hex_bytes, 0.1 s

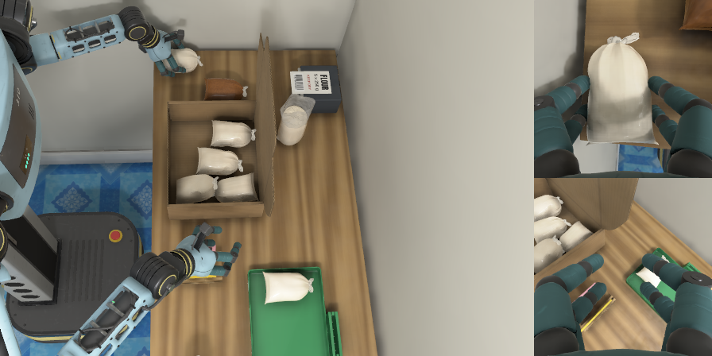R 11 1202 370, 57 67 48, 74 -15 -66, 39, tips 18 -28 131, 19 28 131, -19 28 131, -19 -28 131. L -141 1428 998, 44 89 13, 12 9 -99, 59, tips 18 34 131, 19 -41 131, -19 -44 131, -19 36 131. Base. Camera 1465, 8 91 40, 100 -9 0

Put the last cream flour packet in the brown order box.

800800800800800800A4C8008008008008008008008008008008008008098007E8800800800AA68008008008008117F58008118018007ED7F2800800800
